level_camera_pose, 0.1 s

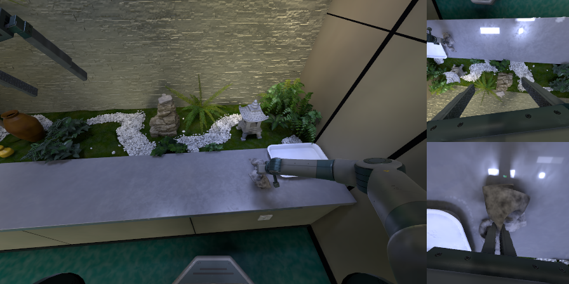R 310 853 529, 2 90 44, -100 0 3, 10. L -396 182 373, 12 88 45, -96 22 -18, 128. Base. Head 0 47. Camera 1507, 0 73 68, 100 0 0
R578713382502590544400500503010 L401545343512588545404522482128 B500500500 E500500

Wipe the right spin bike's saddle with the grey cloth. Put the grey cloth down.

R578714382502590544400500504050
